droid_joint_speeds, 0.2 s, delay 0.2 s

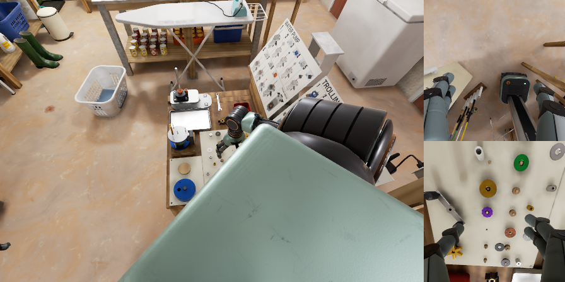R joints -20 42 95 41 -73 -50, 317 -457 896, 0 0 -100, 60 80 0, 101, tips 0 -60 145, 12 58 147, -12 58 147. L joints 30 15 84 14 -114 88, 551 336 1086, 0 0 -100, 0 -100 0, 126, tips 0 75 145, 12 -74 147, -12 -74 147. Torso joints 926. Base. Head -50 57. Camera 97 -55 1674, 35 -42 -84, -76 -64 0

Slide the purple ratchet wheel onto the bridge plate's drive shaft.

[0.01, -0.06, -0.11, -0.03, 0.07, -0.07, 0.19, 0.000, 0.000, 0.000, 0.000, 0.000, 0.000, 0.000, 0.000, 0.000, -0.01, 0.00, 0.02, 0.00, -0.01, 0.00, 0.00, 0.000, 0.000, 0.000, 0.000, 0.000, 0.000, 0.000, 0.000, 0.000, 0.000, 0.000, 0.000, 0.00, 0.00, 0.00]
